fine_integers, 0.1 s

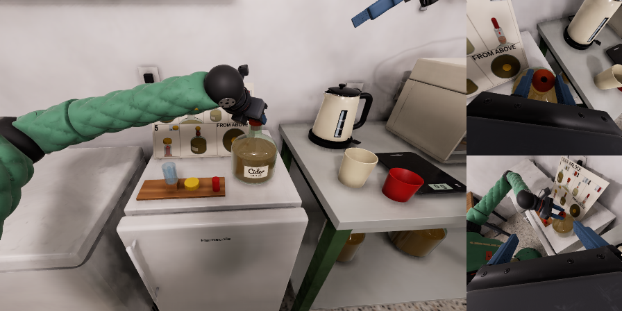R 585 -289 475, 23 77 -60, 93 -35 -9, 110. L 716 -114 216, 61 -48 -63, -61 -79 0, 43. Base. Camera 149 -8 457, 83 -5 -55, -6 -100 0
58545,-28870,47523,-19943,-13095,-9158,11000,71633,-11432,21636,24668,-8472,11782,4278,0,0,0

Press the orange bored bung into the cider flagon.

58574,-28876,47560,-19956,-13104,-9143,11000,71823,-11453,21829,24667,-8475,11793,3142,5,-9,-3
